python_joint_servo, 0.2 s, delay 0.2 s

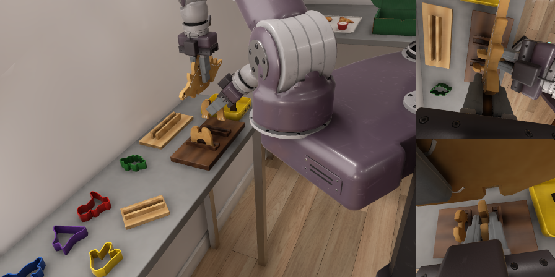R joints -30 35 61 64 -11 -28 5, 516 92 116, 59 44 -68, 59 -81 0, 14. L joints -9 47 -3 95 0 40 131, 515 118 225, 1 0 -100, -84 -54 -1, 15. Torso joints 870. Base. Camera -337 531 630, 76 -36 -54, -49 -87 -10
right.servo_j([-0.518, 0.619, 1.056, 1.122, -0.186, -0.484, 0.087])
right.gripper.move(0.014)
left.servo_j([-0.156, 0.828, -0.060, 1.657, -0.003, 0.705, 2.294])
left.gripper.move(0.015)
torso.move(0.870)
base.move(0.000, 0.000, 0.000)

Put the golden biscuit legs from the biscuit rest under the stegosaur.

right.servo_j([-0.502, 0.779, 1.022, 1.002, -0.112, -0.488, 0.057])
right.gripper.move(0.011)
left.servo_j([-0.157, 0.825, -0.059, 1.660, -0.004, 0.704, 2.295])
left.gripper.move(0.012)
